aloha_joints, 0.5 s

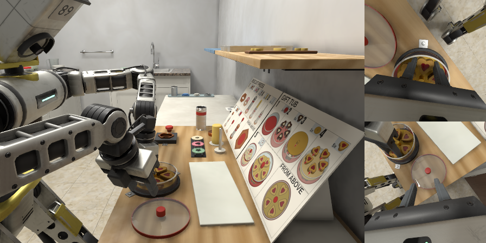R joints 92 74 -91 132 -86 60 -6, 368 -176 120, 23 45 -86, 89 -45 0, 45. L joints 93 20 -103 109 -85 75 -62, 341 15 36, -10 -6 -99, -51 86 0, 41. Torso joints 339. Base. Camera 424 -673 424, 6 95 -29, 100 -7 0
[1.628, 0.355, -1.798, 1.904, -1.478, 1.303, -1.088, 0.37, 1.613, 1.293, -1.587, 2.304, -1.493, 1.055, -0.100, 0.41, 0.339, 0.000, 0.000, 0.000]

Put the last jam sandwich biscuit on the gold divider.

[1.627, 0.356, -1.799, 1.903, -1.479, 1.302, -1.089, 0.51, 1.613, 1.293, -1.587, 2.304, -1.493, 1.055, -0.100, 0.41, 0.339, 0.000, 0.000, 0.000]
